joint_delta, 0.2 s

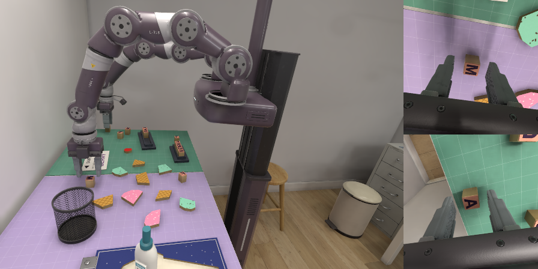R joints 7 90 -12 59 0 42 -12, 587 -250 938, -1 0 -100, -10 99 0, 49. L joints 3 62 20 77 -1 22 96, 496 212 944, -1 0 -100, -99 -15 1, 49. Torso joints 922. Base. Camera 196 852 1392, -10 -91 -39, -99 6 11

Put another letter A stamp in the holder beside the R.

R501516503486500495499500
